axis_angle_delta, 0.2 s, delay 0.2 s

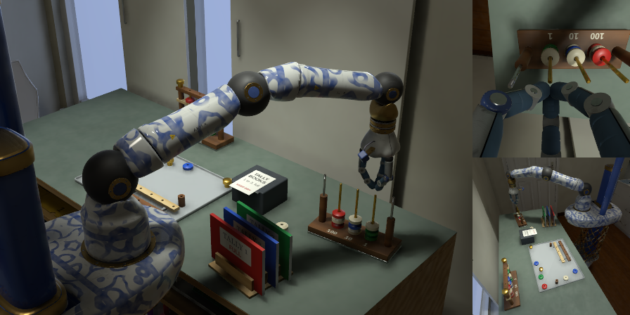R 638 -270 191, 0 1 -100, 38 93 1, 1, tips 0 -10 147, 6 3 148, -8 4 148. Base. Camera -578 -989 1029, 62 61 -49, 70 -72 -1

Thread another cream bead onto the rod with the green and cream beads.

position: -1.5 3.3 2.3; rotation: 0.23 -0.93 0.28 0.1; gripper: 4.1; thumb: 0.0 -2.1 0.0; index: 2.1 1.2 -0.1; middle: -1.9 1.1 -0.1
base: 0.0 0.0 0.0
